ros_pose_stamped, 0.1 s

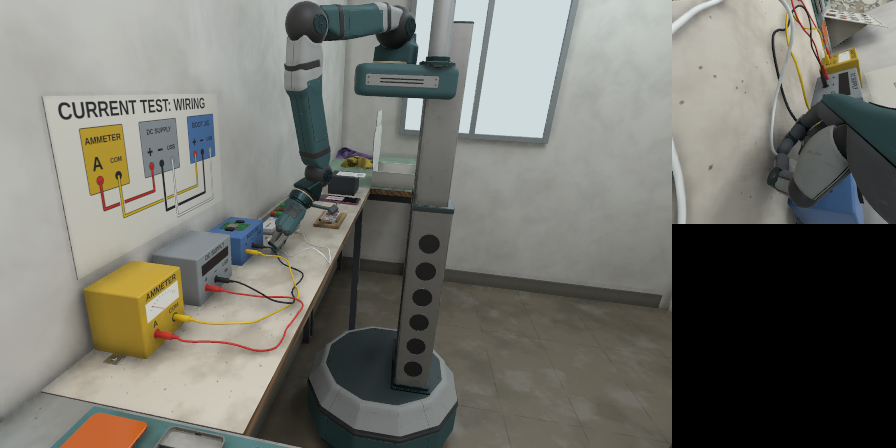R 308 352 1, 44 -1 -90, 8 100 3, 0, tips 17 36 106, 19 51 108, 6 45 63. Base. Camera 7 1261 412, 15 -93 -33, -98 -17 4
pose: {position: {x: 0.3084, y: 0.3522, z: 0.0012}, orientation: {x: 0.045, y: 0.973, z: 0.007, w: 0.226}}
gripper: {position: 0.0000}
thumb: {thumb_x: 0.0172, thumb_y: 0.0363, thumb_z: 0.1062}
index: {index_x: 0.0192, index_y: 0.0507, index_z: 0.1085}
middle: {middle_x: 0.0065, middle_y: 0.0452, middle_z: 0.0629}
base: {forward: 0.0000, left: 0.0000, turn_left: 0.000}

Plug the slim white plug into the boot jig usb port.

pose: {position: {x: 0.3024, y: 0.3451, z: 0.0034}, orientation: {x: 0.107, y: 0.980, z: 0.002, w: 0.171}}
thumb: {thumb_x: 0.0186, thumb_y: 0.0441, thumb_z: 0.1026}
index: {index_x: 0.0211, index_y: 0.0424, index_z: 0.1024}
middle: {middle_x: 0.0065, middle_y: 0.0452, middle_z: 0.0628}
